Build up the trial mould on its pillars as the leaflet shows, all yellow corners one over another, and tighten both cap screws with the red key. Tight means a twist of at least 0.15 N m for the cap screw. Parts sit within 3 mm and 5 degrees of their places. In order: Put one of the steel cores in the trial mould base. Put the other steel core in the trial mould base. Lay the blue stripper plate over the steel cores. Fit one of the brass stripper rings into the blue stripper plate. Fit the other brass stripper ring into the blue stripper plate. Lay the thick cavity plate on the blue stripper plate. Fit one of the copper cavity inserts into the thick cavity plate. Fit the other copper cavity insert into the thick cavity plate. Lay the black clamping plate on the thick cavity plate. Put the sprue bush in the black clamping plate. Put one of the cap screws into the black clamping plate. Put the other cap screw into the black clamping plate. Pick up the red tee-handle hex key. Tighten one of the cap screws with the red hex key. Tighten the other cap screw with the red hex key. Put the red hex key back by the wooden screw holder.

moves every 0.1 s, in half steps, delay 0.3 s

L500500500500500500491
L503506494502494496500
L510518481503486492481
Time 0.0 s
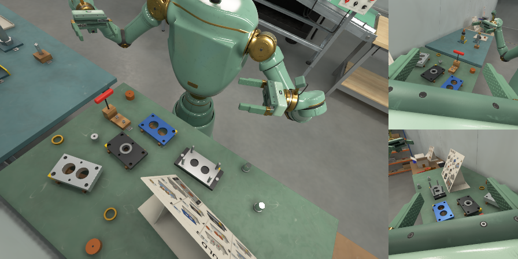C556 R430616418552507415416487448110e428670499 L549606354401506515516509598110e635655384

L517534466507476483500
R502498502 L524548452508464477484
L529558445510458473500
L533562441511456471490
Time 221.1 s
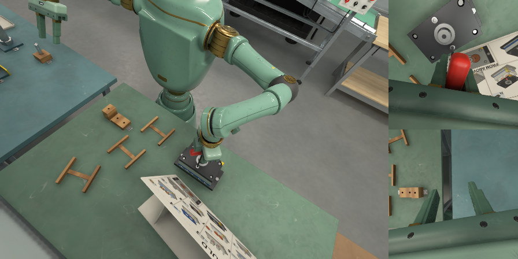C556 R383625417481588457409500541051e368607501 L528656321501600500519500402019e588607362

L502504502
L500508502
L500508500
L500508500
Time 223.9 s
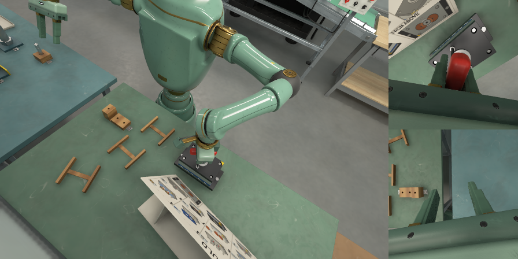C556 R383625417481588457409500541051e368607501 L525658321500600500508500600019e585601362

L505502506502612502500
L506502503502612502500
L506502503502612500500
L506502501500608500500
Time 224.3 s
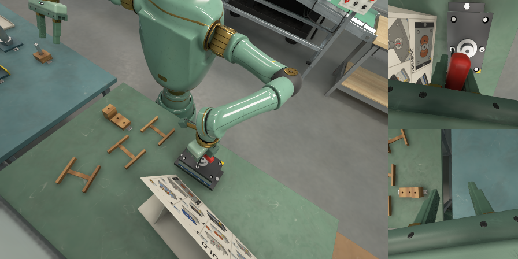C556 R383625417481588457409500541051e368606501 L526659322500600500579500561019e586600362

L504502502500586500500e500492502
L504500500502560500500
L502492500502530500500
L500486500500508500500
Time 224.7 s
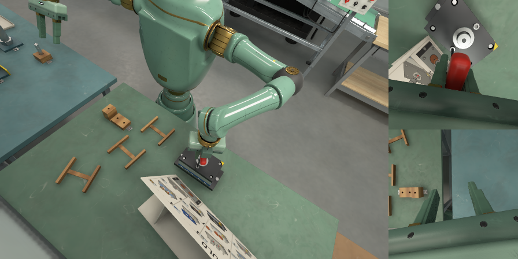C556 R383625417481588457409500541051e368606501 L527659323500600500599500488019e587599363

L498484502500486500500
L498490502498464500500
L496498500500432500500
L496500500500402500500
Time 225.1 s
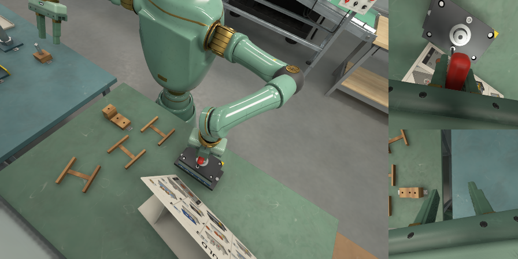C556 R383625417481588457409500541051e368606501 L527657323500600500595500470019e587598363

L494500501500390500500
L494498501500386500500
L494498497500386500500e494500497
L496498496498388500500
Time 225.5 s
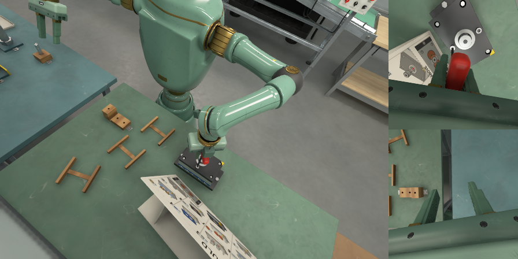C556 R383625417481588457409500541051e368606501 L526657323500600501597500525019e587598363

L497498494498386500500
L500500496500384500500
L499500494500386500500
L499498494500386498500
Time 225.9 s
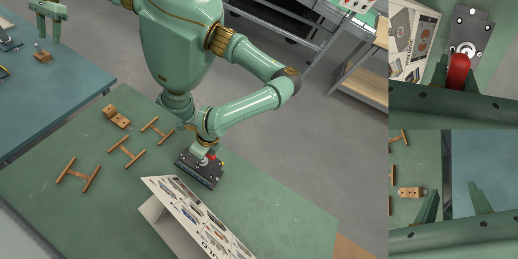C556 R383625417481588457409500541051e368607501 L525656322499600500556500583019e586599362

L502498496500386498500
L504498496500386500500
L506500495498386500500e500504500
L506500495498386500500
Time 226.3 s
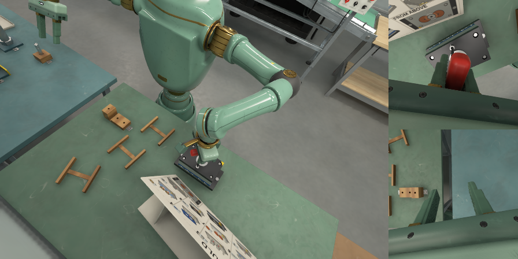C556 R383625417481588457409500541051e368607501 L525657321500600500476500597019e585601362

L506498497500386498500
L506498499500386500500
L506498499500384500500
L508500503500384500500
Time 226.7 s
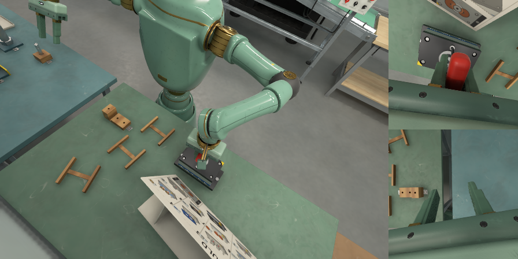C556 R383625417481588457409500541051e368607501 L526657320500600499412500547019e586602362

L506498503500384498500e504502502
L507498505500386498500
L505498506500386500500
L505500506500386500500
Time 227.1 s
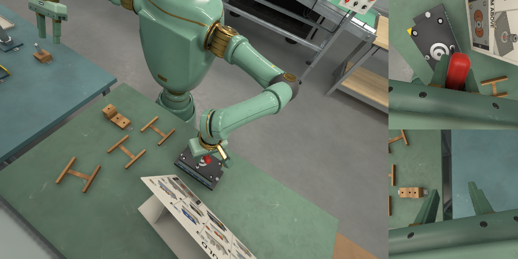C556 R383625417481588457409500541051e368607501 L527657320500600499410500456019e586604362

L503500506500386500500
L501498508500392500500
L501498506500416500500
L500498504500446500500e498496498
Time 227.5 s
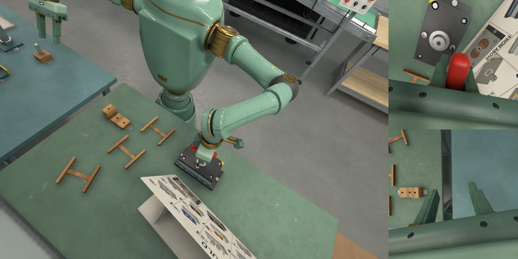C556 R383625417481588457409500541051e368607501 L528657320500600500472500404019e587606362

L500500502500474500500
hold
hold
hold
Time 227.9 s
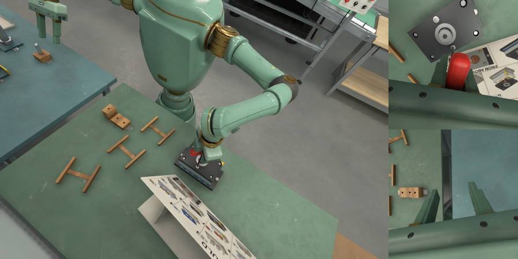C556 R383625417481588457409500541051e368607501 L528657321500600500523500403019e588607362

hold
L502504500
L502508500
L502510502
L500508502
hold
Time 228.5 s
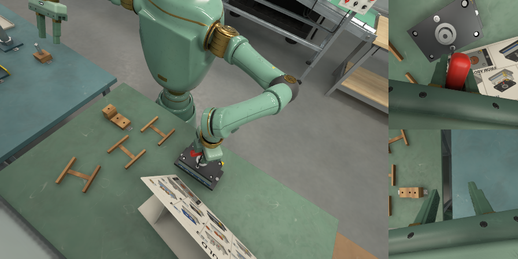C556 R383625417481588457409500541051e368607501 L528657321500600500526500404019e588606363

hold
L500500500500518500500
L500500498500542500500
L500500496500572500500
